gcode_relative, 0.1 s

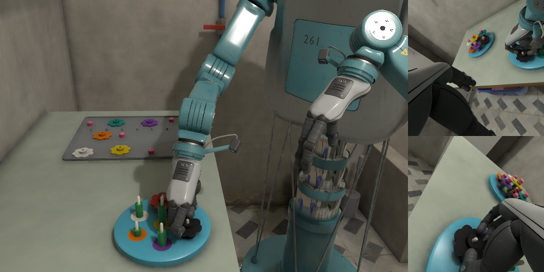R 558 -38 817, 0 0 -100, 90 43 0, 19, tips 17 23 106, 17 70 108, 6 44 73. L 388 132 990, 0 0 -100, -100 0 0, 96, tips 15 12 123, 21 -106 124, 4 -106 125. Base. Camera 931 357 1290, -65 -61 -44, -69 72 2

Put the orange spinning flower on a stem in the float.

T1 G91 G1 X-2.3 Y-7.7 Z12.7 A0.0 B0.0 C-0.5 S18.8
